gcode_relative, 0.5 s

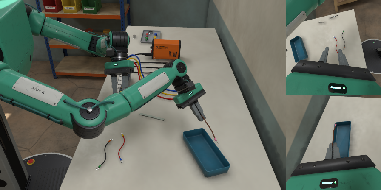R 831 -268 162, 46 -43 -78, -86 -41 -28, 3. L 528 -158 227, -3 -61 -79, -87 41 -28, 32. Camera 529 -988 780, 9 82 -57, 99 -11 0

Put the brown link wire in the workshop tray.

T1 G91 G1 X12.4 Y-0.1 Z-20.2 A2.4 B0.5 C-7.8 S0.0
T2 G91 G1 X0.0 Y0.3 Z0.1
